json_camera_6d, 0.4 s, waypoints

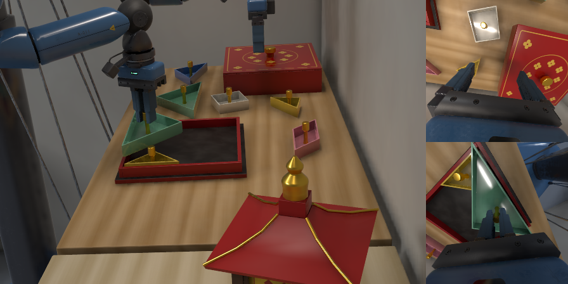R -149 -58 1333, 6 91 41, -89 -13 43, 15. L 122 -266 1602, 6 91 40, 5 -41 91, 94. Base. Camera 573, -7 -91 -40
{"right": {"position": [-0.149, -0.058, 1.333], "rotation": [-0.442, 0.390, -0.808, -0.895, -0.129, 0.427], "gripper": 0.015}, "left": {"position": [0.122, -0.266, 1.602], "rotation": [-0.997, 0.038, 0.074, 0.053, -0.408, 0.912], "gripper": 0.094}, "base": [0.000, 0.000, 0.000]}

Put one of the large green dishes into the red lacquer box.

{"right": {"position": [-0.149, -0.051, 1.335], "rotation": [-0.442, 0.389, -0.808, -0.895, -0.129, 0.428], "gripper": 0.000}, "left": {"position": [0.122, -0.266, 1.602], "rotation": [-0.996, 0.038, 0.075, 0.053, -0.408, 0.912], "gripper": 0.094}, "base": [0.000, 0.000, 0.000]}
